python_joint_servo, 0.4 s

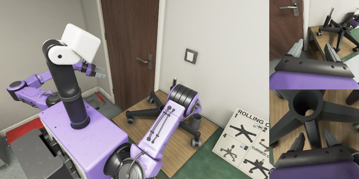R joints 124 0 6 83 49 -51 82, 573 -107 109, 3 48 -88, 100 -3 1, 68. L joints 93 114 89 118 119 50 -63, 465 425 291, 72 -51 -47, -58 -82 0, 75. Torso joints 747. Base. Camera -94 -414 904, 57 55 -62, 68 -74 -3
right.servo_j([2.171, -0.006, 0.104, 1.448, 0.851, -0.891, 1.433])
right.gripper.move(0.068)
left.servo_j([1.629, 1.989, 1.548, 2.054, 2.085, 0.867, -1.102])
left.gripper.move(0.075)
torso.move(0.747)
base.move(0.000, 0.000, 0.000)

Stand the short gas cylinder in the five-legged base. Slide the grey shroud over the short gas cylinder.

right.servo_j([2.359, 0.135, 0.070, 1.682, 0.987, -0.666, 1.372])
left.servo_j([1.520, 1.657, 1.551, 2.113, 1.725, 0.493, -0.474])
